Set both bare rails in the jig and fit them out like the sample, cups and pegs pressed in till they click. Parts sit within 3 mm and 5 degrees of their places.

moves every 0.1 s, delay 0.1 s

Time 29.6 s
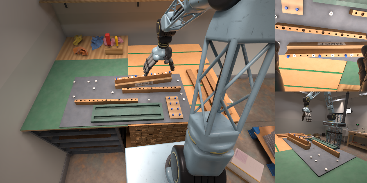C553 R532653408500600499401500489152t500408676i530590678m500590678r470590678e544513318

hold
R500495500500502500500t500503500i500497500m500497500r500497500
R500487500500505500500t500507500i500493500m500493500r500493500
R500477500500509500500t500510500i500490500m500490500r500490500
R500470500500512500500t500510499i500490499m500490499r500490499
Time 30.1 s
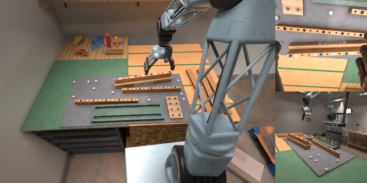C553 R532646408500600500400500499142t500416677i530581679m500581679r470581679e543512315

R500468500500514500500t500509499i500490499m500490499r500490499
R500467501500514500500t500508500i500490500m500490500r500490500
R500467501500514500500t500507500i500489500m500489500r500489500
R499467502499514500500t500507500i500489500m500489500r500489500
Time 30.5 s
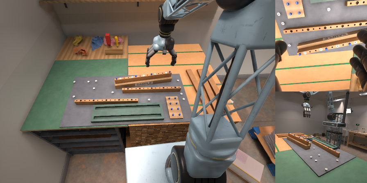C553 R532632408500600500402500519120t500425676i530568678m500568678r470568678e543509308

R498478504499514500500t500507500i500488500m500488500r500488500
R498496508499514500500t500507499i500489500m500489500r500489500
R497514510500514500500t500508499i500489500m500489500r500489500
R497526509500514500500t500509499i500489500m500489500r500489500
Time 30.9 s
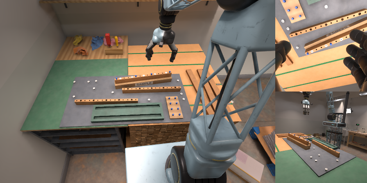C553 R531631411500600499407500537101t500432676i530556678m500556678r470556678e542509309

R497532508500514500500t500510500i500488500m500488500r500488500
R498533507500514500500t500510500i500488500m500488500r500488500
R498533508500514500500t500511500i500488500m500488500r500488500
R498532508501514500500t500510500i500488500m500488500r500488500
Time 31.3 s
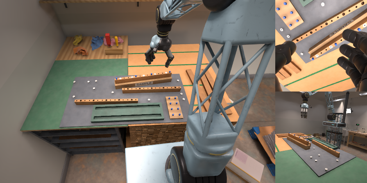C553 R530644414500600499417501555076t500443676i530543678m500543678r470543678e540513318

R497532508501514500500t500510500i500488500m500488500r500488500
R497532507501514500500t500511500i500488500m500488500r500488500
R497532507501514500500t500512500i500495500m500495500r500495500
R498532507501514500500t500512500i500495500m500495500r500495500
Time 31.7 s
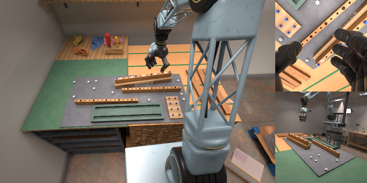C553 R529660418500600499432501573050t500457676i530530678m500530678r470530678e537518327

R498532507500514500500t500512500i500497500m500497500r500497500
R498533506500514500500t500512500
R498533505501513500500t500503500i500498500m500498500r500498500
R498532504501514501500t500512497i500492498m500492498r500492498
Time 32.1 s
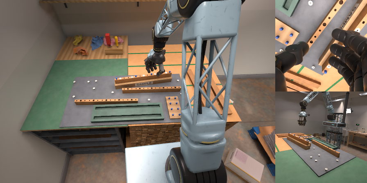C553 R528674420500600499448501585036t500467676i530527678m500527678r470527678e534524336

R499532503501514501500t500502500i500499500m500499500r500499500
R500533503500514500500
R499534503500514500500t500508498i500498499m500498499r500498499
R499533502501514500500t500501501i500502501m500502501r500502501
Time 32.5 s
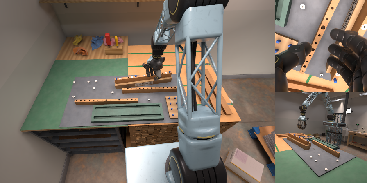C553 R528686422500600499465501594030t500471675i530524678m500524678r470524678e531531345

R499533501501514500500
R500533501501514500500i500503501m500503501r500503501
R500532501500513500500
R500530501500512500500
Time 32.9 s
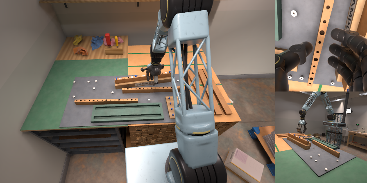C553 R528701422500600499487501599031t500472676i530526678m500526678r470526678e527539352

R500524500501510500500
R500517500501507500500
R500509500500504500500
R500503500500502500500
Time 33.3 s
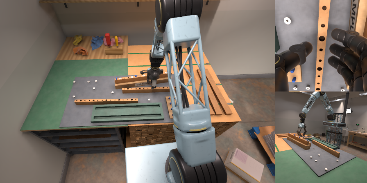C553 R528708423500600499496501600031t500471676i530526678m500526678r470526678e525544357

hold
hold
hold
R500502500
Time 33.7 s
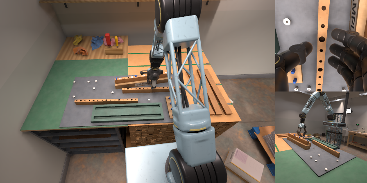C553 R528708422500600500496500600031t500471676i530526678m500526678r470526678e525544357

R500514500
R501526501
R501529501
R500522501t500502500i500498500m500498500r500498500
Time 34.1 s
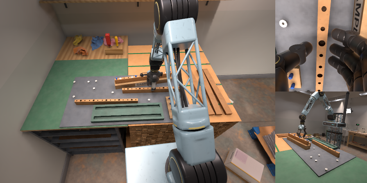C553 R528717423500600499496501600031t500471676i530526678m500526678r470526678e525549361

R500513499t500503499
R500508499t500509498i500495499m500495499r500495499
R500504500t500502500i500499500m500499500r500499500
hold
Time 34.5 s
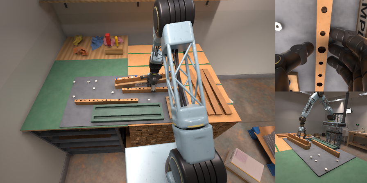C553 R528720423500600499496501600023t500477675i530523678m500523678r470523678e525552364

Rt500497501
Rt500502500i500497500m500497500r500497500
R500500500t500505500i500495500m500495500r500495500
Rt500505500
